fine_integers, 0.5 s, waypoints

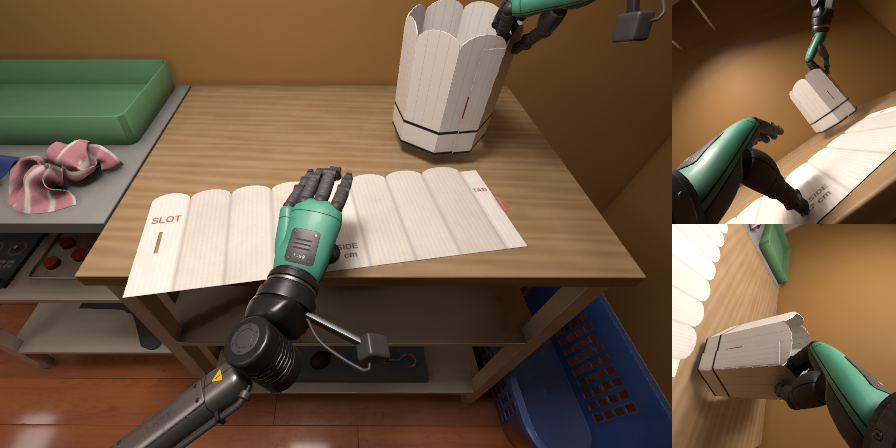R 735 -280 1012, 54 -15 -83, 40 91 9, 0, tips 16 41 124, 21 53 125, 4 52 125, -13 50 121, -28 50 109. L 505 -3 862, 78 -21 -58, -56 14 -81, 96, tips 16 12 123, 21 -106 124, 4 -106 125, -13 -107 122, -28 -104 102. Base. Head 0 36. Camera 178 0 1215, 67 0 -75, 0 -100 0
73543,-27989,101245,5612,24883,-416,0,1562,4115,12383,2133,5343,12512,444,5194,12481,-1267,4970,12110,-2770,5029,10944,50525,-281,86168,-14608,18918,-9803,9600,1552,1208,12303,2110,-10567,12423,398,-10621,12529,-1254,-10689,12155,-2814,-10439,10221,0,0,0,-12,6277

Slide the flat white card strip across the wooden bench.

73592,-27987,101212,5618,24881,-415,0,1569,5537,11854,2018,4180,12016,456,4904,12349,-1213,4695,11968,-2768,5025,10945,48836,-384,85518,-14635,19015,-9720,9600,1628,2912,11537,2112,-10562,12425,398,-10616,12531,-1257,-10692,12153,-2815,-10436,10223,22,-4,-1,-12,6276
